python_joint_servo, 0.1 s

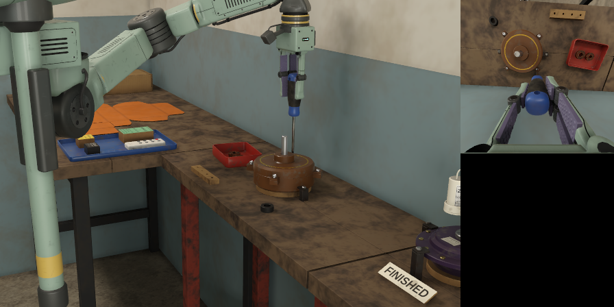R joints -22 108 74 82 74 107 134, 731 -196 1017, 2 0 -100, 31 95 0, 31. Torso joints 603. Base. Camera -400 -1068 1282, 69 66 -28, 69 -72 0
arm.servo_j([-0.392, 1.885, 1.284, 1.434, 1.299, 1.874, 2.333])
arm.gripper.move(0.031)
torso.move(0.603)
base.move(0.000, 0.000, 0.000)

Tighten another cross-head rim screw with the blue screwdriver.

arm.servo_j([-0.393, 1.883, 1.284, 1.435, 1.299, 1.873, 2.335])
arm.gripper.move(0.022)
